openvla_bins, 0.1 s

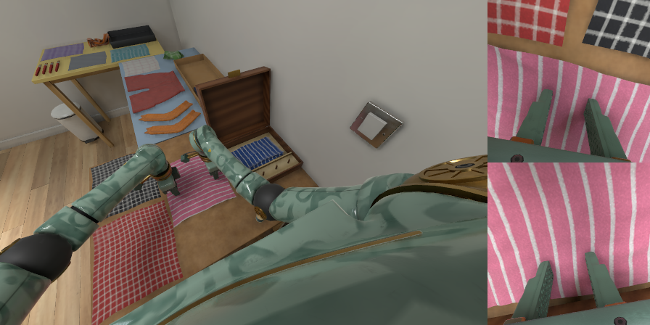R -128 44 701, 0 57 82, -47 -72 51, 37. L -276 104 659, 1 57 82, -45 -73 51, 37. Base. Camera 619, 0 -57 -82

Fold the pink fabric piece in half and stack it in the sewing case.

128 129 130 128 128 128 85 128 129 129 128 128 128 85 128 128 128
